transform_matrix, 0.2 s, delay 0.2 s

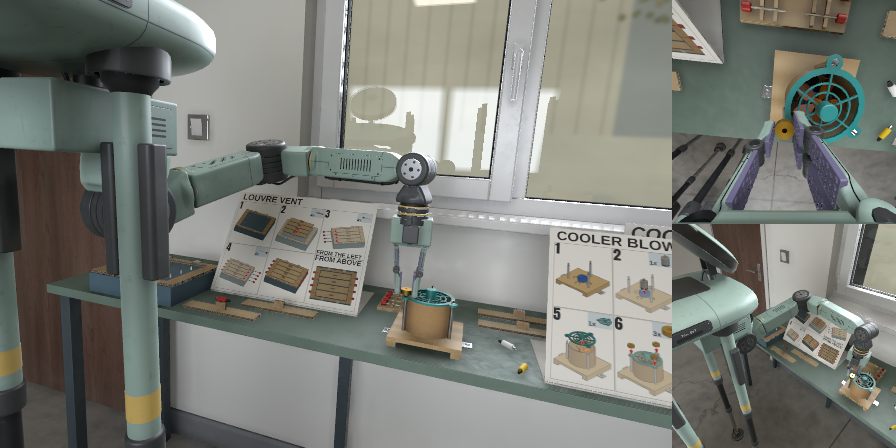R 530 -435 856, 0 0 -100, 10 -100 0, 22. Base. Camera -302 -538 1114, 94 31 -16, 32 -95 6
matrix: 0.995 0.096 -0.003 0.530 0.096 -0.995 -0.003 -0.435 -0.004 0.002 -1.000 0.856; gripper: 0.022
base: 0.000 0.000 0.000

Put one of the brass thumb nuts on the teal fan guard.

matrix: 0.667 -0.745 -0.004 0.531 -0.745 -0.667 0.002 -0.435 -0.004 0.002 -1.000 0.856; gripper: 0.013
